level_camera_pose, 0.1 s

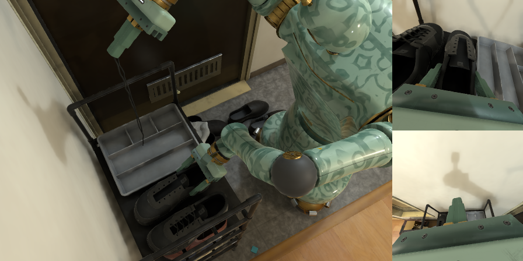R -167 511 446, -66 57 -49, -60 0 80, 0. L -47 1001 349, -69 61 -39, -49 0 87, 72. Camera 1680, -2 89 46, 100 2 0
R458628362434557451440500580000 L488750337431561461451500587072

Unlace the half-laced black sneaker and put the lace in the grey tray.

R455631368430557456447500585000 L488753337432563462451500587062
